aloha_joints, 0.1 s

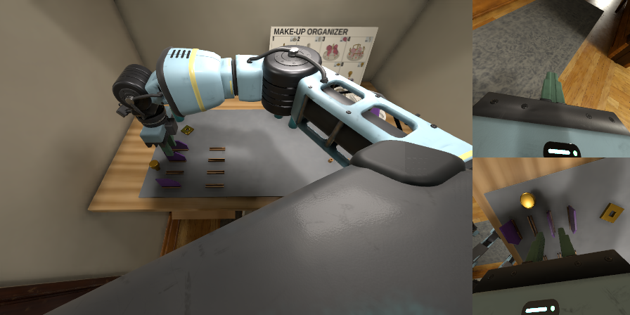R joints 117 3 -95 69 -89 85 1, 551 30 888, 0 1 -100, 91 -41 0, 28. L joints 29 18 -114 38 -84 45 -156, -161 267 388, -82 0 -57, 0 100 0, 0. Torso joints 398. Base. Head -25 56. Camera 181 -30 1290, 51 -24 -83, -42 -91 0
[0.514, 0.316, -1.982, 0.660, -1.472, 0.786, -2.723, 0.00, 2.038, 0.050, -1.662, 1.205, -1.549, 1.475, 0.011, 0.25, 0.398, 0.000, 0.000, 0.000, -0.437, 0.977]

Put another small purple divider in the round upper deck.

[0.515, 0.316, -1.982, 0.660, -1.472, 0.786, -2.723, 0.00, 2.013, 0.048, -1.675, 1.195, -1.566, 1.453, 0.006, 0.25, 0.398, 0.000, 0.000, 0.000, -0.437, 0.977]
